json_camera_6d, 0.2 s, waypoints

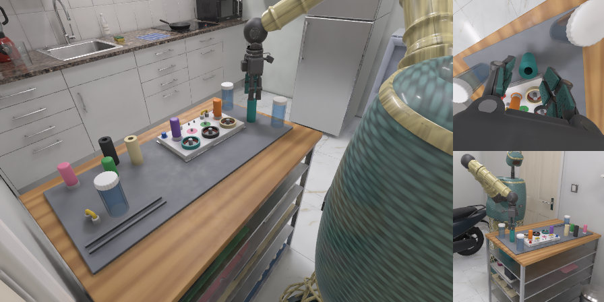R 107 -240 1000, 1 80 60, 15 59 -80, 58. Base. Camera 546, -2 -80 -60
{"arm": {"position": [0.107, -0.240, 1.000], "rotation": [0.988, -0.103, 0.115, 0.153, 0.587, -0.795], "gripper": 0.058}, "base": [0.000, 0.000, 0.000]}

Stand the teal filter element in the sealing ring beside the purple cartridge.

{"arm": {"position": [0.107, -0.238, 1.002], "rotation": [0.988, -0.104, 0.114, 0.154, 0.587, -0.795], "gripper": 0.058}, "base": [0.000, 0.000, 0.001]}
